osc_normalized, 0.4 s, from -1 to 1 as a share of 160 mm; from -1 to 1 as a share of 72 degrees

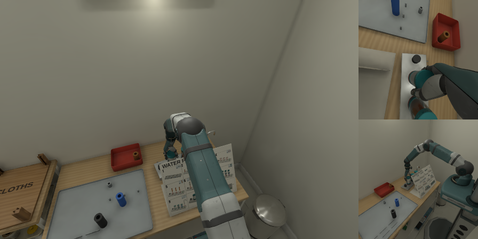R 635 -40 134, -34 -49 -80, 46 65 -60, 69, tips 17 44 124, 23 125 114, 4 129 119. Base. Camera 20 146 940, 74 -25 -62, -32 -95 0

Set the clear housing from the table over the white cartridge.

[-0.070, 0.156, 0.002, 0.000, 0.001, -0.693, -0.12, 0.000, 0.000, 0.000, 0.000, 0.000, 0.000, 0.000, 0.000, 0.000, 0.000, 0.000, 0.000]
